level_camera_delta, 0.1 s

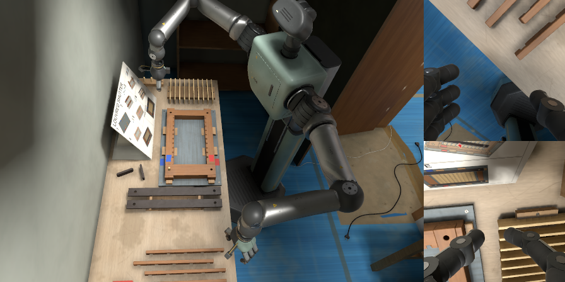R -178 1140 1176, 0 100 7, -6 -7 100, 19, tips 0 -19 145, 23 102 129, 0 18 146, -23 102 129. L 201 1153 350, 0 100 1, -71 -1 71, 72, tips 0 46 145, 23 -44 147, 0 -44 146, -23 -44 147. Base. Camera 1289, 7 81 59, 100 -9 0

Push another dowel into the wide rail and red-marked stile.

R479511559501501501499t500500500i500500501m500501500r500501500 L500500500500500500499t500500500i500499500m500500500r500499500 B500500500
